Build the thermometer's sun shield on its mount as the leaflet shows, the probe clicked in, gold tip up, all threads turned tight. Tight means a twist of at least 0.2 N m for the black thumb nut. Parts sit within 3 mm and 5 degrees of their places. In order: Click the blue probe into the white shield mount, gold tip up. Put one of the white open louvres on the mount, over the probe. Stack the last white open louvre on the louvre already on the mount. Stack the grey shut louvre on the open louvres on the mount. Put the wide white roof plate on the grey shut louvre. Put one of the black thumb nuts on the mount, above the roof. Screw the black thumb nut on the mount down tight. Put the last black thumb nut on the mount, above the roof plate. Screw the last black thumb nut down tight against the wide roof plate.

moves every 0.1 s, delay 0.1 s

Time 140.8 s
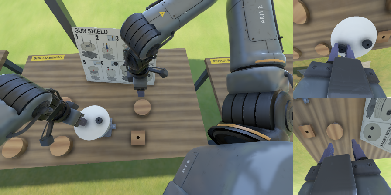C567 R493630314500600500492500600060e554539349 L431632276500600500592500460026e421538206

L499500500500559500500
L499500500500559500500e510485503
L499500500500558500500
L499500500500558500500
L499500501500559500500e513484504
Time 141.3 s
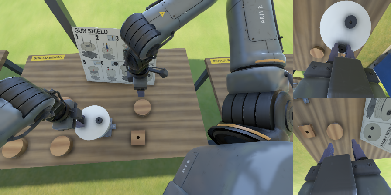C567 R493630314500600500492500600060e554539349 L431632276500600500505500400026e426530208

L499500501500559500500
L499500501500559500500
L499500501500559501500
L499500501500559501500e510491503
L499500501500559500500e505496502
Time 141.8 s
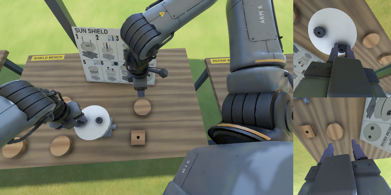C567 R493630314500600500492500600060e554539349 L431632276500600500412500452026e433522210

L499500501500559500500e503497501
L499500501501559500500e502499501
L499500501501559500500e500500500
L499500501500559500500e500500500
L500500501500559500500e501499500
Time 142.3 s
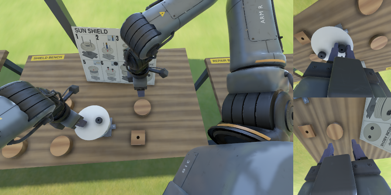C567 R493630314500600500492500600060e554539349 L431632276500600500419500558026e435521210

L500500501500558500500e500500500
L500500501500558500500
L500500501500554500500
L500500501500533500500
L500500500500511500500
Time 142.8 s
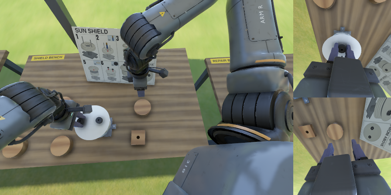C567 R493630314500600500492500600060e554539349 L431632276500600500515500599026e437519212

hold
hold
L500500501500500500511
hold
hold
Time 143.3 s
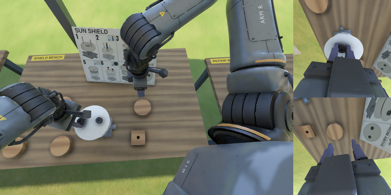C567 R493630314500600500492500600060e554539349 L431632276500600500525500597026e438518212

hold
hold
hold
L500500499500486500500
L500500499500463500500e481515493
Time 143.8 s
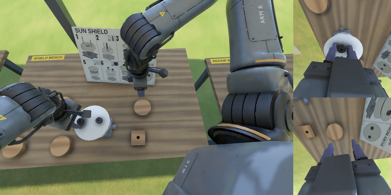C567 R493630314500600500492500600060e554539349 L431632276500600500522500598037e438518212

L500500500500448500500
L499500500500443500500
L500500500500442500500
L500500500500442500500
L500500500500442500500
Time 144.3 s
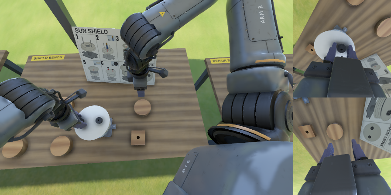C567 R493630314500600500492500600060e554539349 L431632276500600500428500570037e429527209

L500500500500442500500
L500500500500442500500
L500500500500442500500
L500500500500442500500e495509499
L500500500500443500500
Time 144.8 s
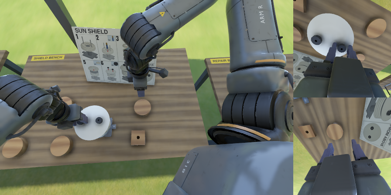C567 R493630314500600500492500600060e554539349 L431632276501600500406501466037e423536206

L501500500500443500500e496509500
L500501500499442500500
L500500500500442500500e498505501
L500500500500443500500e501498500
L499500500500442500500e502496501
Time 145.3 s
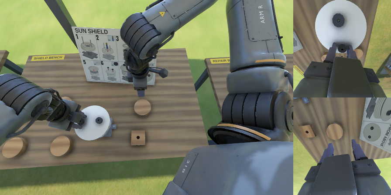C567 R493630314500600500492500600060e554539349 L431632276500600500489500401037e420540206

L500500500500442500500e501499501
L501500500500442500500e500500500
L500500500500442500500e500502501
L500500500500443500500e501499501
L500500500500442500500e500501501
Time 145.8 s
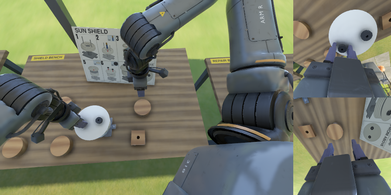C567 R493630314500600500492500600060e554539349 L431632276500600500585500447037e421539206

L500500500500455500463
L500500500500479500500
hold
hold
hold
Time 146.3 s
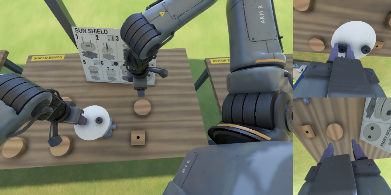C567 R493630314500600500492500600060e554539349 L431632276500600500600500496026e420541206

hold
L499500500500513500500
L499500500500537500500e505490501
L499500500500553500500
L499500500500558500500
L499500500500559500500e509485503
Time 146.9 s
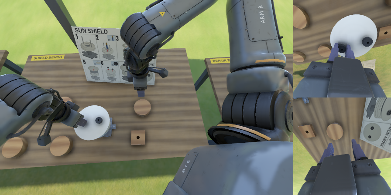C567 R493630314500600500492500600060e554539349 L431632276500600500587500450025e422537206

L499500500500559500500
L499500500500559500500
L499500500500558500500e512484504
L499500501500559501500
L499500501500559501500
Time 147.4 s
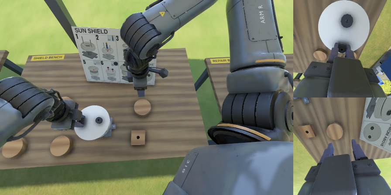C567 R493630314500600500492500600060e554539349 L431632276501600500493500400025e427529208

L499500501500559500500
L499500501500559500500e515485505
L499500501501559500500
L499500501501558500500e508492502
L499500501501559500500e501499500
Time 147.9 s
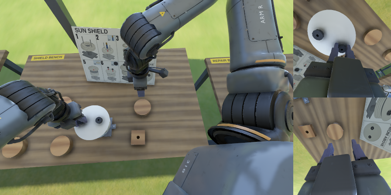C567 R493630314500600500492500600060e554539349 L431632276501600500407500462025e434521210

L499500501501559500500e500500500
L499500501501558500500e501499500
L499500501500559500500e499500500
L499500501500559500500e499501500
L499500501500559500500e499501500
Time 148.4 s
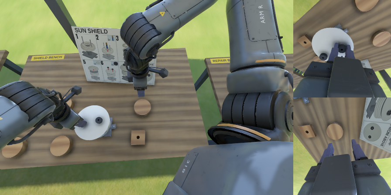C567 R493630314500600500492500600060e554539349 L431632276500600500426500567025e435521211

L500500501500559500500e501500500
L500500501500558500500
L500500501500545500500
L500500501500521500500
hold
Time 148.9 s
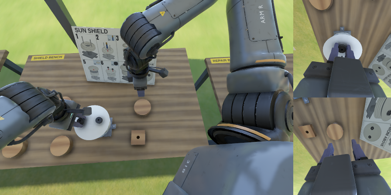C567 R493629314500600500492500600060e554539349 L431632276500600500520500598025e437519211

L499499500500501500500
hold
hold
L500499501500499500512
hold
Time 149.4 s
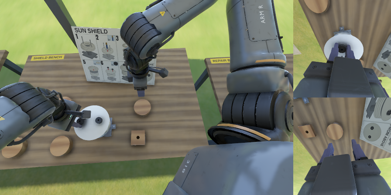C567 R493629314500600500492500600060e554539349 L431632276500600500525500597025e438519211

hold
hold
hold
hold
L500501499500487500500
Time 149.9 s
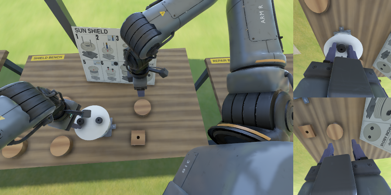C567 R493629314500600500492500600060e554539349 L431632276500600500524500597037e438519211

L500501499500463500500e482514494
L500500500500447500500
L500500500500443500500
L500500500500443500500
L500501500500442500500
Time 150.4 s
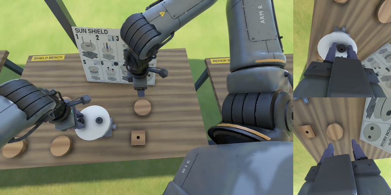C567 R493630314500600500492500600060e554539349 L431632276500600500455500589037e430525209

L500501500500442500500
L500500500500442500500
L500500500500442500500
L500500500500443500500
L500500500500443500500e496508499
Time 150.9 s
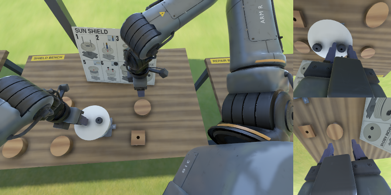C567 R493630314500600500492500600060e554539349 L431632276500600500400500498037e424534207

L500500500500442500500
L501500500500442500500
L500500500499442500500e496508500
L500500500499442500500e501499502
L500500500500442500500e501499501
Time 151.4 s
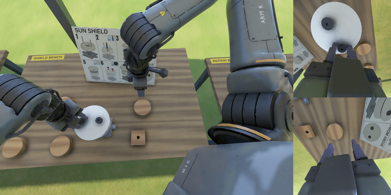C567 R493630314500600500492500600060e554539349 L431632276500600500457500410037e421540206

L500500500500442500500e501498500
L500500500500442500500e500500500
L500500500500443500500e500501501
L500501500500443500500e499502500
L500500500500442500500e501499501
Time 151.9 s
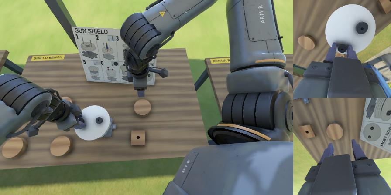C567 R493630314500600500492500600060e554539349 L431632276500600500562500422037e421539206

L500500500500442500500e500500500
L500500500500455500463e500500500
L500500500500479500500
hold
hold
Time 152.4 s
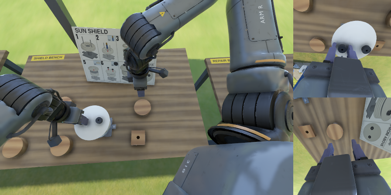C567 R493630314500600500492500600060e554539349 L431632276500600500600500496037e421539206

hold
hold
L499500500500513500500
L499500500500537500500
L499500500500553500500e508486502
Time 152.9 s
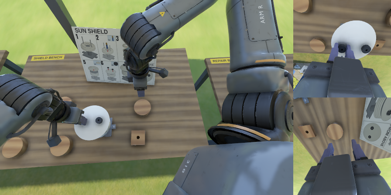C567 R493630314500600500492500600060e554539349 L431632276500600500599500488026e421539206

L499500500500558500500
L499500500500559500500
L499500500500559500500e510485503
L499500500500559500500
L499500500500559500500
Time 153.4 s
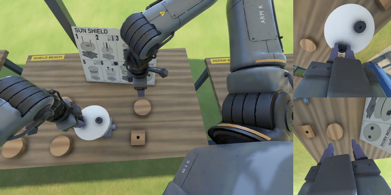C567 R493630314500600500492500600060e554539349 L431632276500600500537500407026e425531207

L499500501500558501500e513484504
L499500501500558501500
L499500501500559500500
L499500501500559500500e515485505
L499500501501559500500e510490503
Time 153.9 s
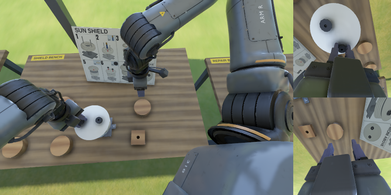C567 R493630314500600500492500600060e554539349 L431632276500600500433500426025e432524210

L499500501501559500500e502498500
L499500501501559500500e500500500
L499500501501559500500e500499500
L499500501500559500500e499501499
L499500501500559500500e500500500
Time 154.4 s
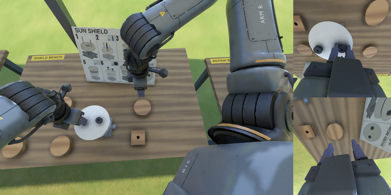C567 R493630314500600500492500600060e554539349 L431633276500600500404500528025e435521210

L499500501500558500500e501498500
L500500501500558500500e500500500
L500500501500559499500
L500500501500558499500
L500499501500544500500
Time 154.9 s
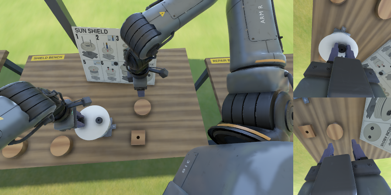C567 R493630314500600500492500600060e554539349 L431632276500600500484500599025e436520211

L500499501500521500500
hold
hold
L500499500500500500512
hold
hold
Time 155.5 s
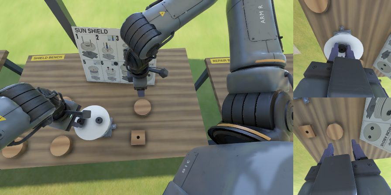C567 R493630314500600500492500600060e554539349 L431632276500600500525500597025e439518212

hold
hold
hold
L500501500500496500500
L500501501500476500500e487511496
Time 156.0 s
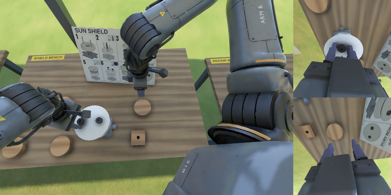C567 R493630314500600500492500600060e554539349 L431632276500600500525500597037e439518212

L500500501500455500500e472524491
L499500499500446500500
L499500499500444500500
L500500500500444500500
L501500500499444500500
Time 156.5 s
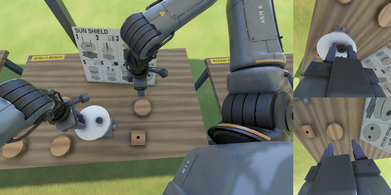C567 R493630314500600500492500600060e554539349 L431632276500600500448500585037e429527208

L500500500499445500500
L500500500500445500500
L500501500500444501500
L500501500500444501500e495510500
L500500500500444500500
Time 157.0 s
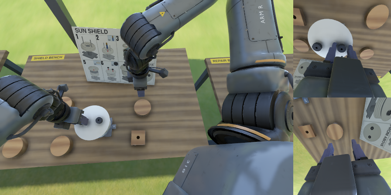C567 R493630314500600500492500600060e554539349 L431632276500600500400500494037e423535207

L500499501500444500500e495510499
L500500500500444500500
L500500500500445500500e499502500
L500501500500444500500e501499501
L500500500500444500500e500499500
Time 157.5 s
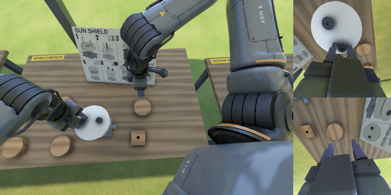C567 R493630314500600500492500600060e554539349 L431632276500600500458500409037e421540206

L500500500500444500500e501498500
L500500500500444500500e500500500
L501500500500444500500e500500500
L500500500500444500500e500500500
L500500500500444500500e501500501
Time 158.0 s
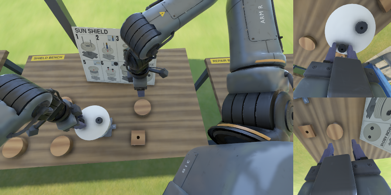C567 R493630314500600500492500600060e554539349 L431633276500600500560500420037e421539206

L500500500500448500462
L500500500500468500500
hold
hold
L500500500500500500500
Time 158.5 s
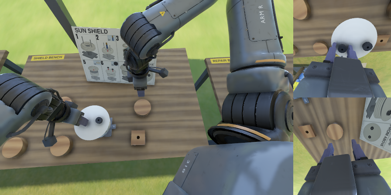C567 R493629314500600500492500600060e554539349 L431632276500600500598500479035e420541206

hold
L499500500500504500500
L499500500500524500500e504492502
L499500500500546500500
L499500500500556500500
